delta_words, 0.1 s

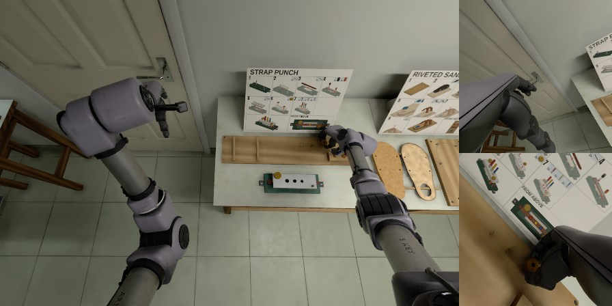R 442 893 403, 0 100 1, -24 -1 97, 25, tips 15 24 124, 22 65 125, 5 62 126, -11 40 66, -27 38 60. L -175 479 297, -1 100 0, 23 0 -97, 96, tips 15 12 123, 26 -105 124, 5 -106 125, -16 -106 122, -40 -102 103. Base. Camera 918, 0 93 36, 100 0 0

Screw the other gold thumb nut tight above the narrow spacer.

R right 0 close 17t501511498i500498500m500498499r500500498l500500498 L right 0 B500500500
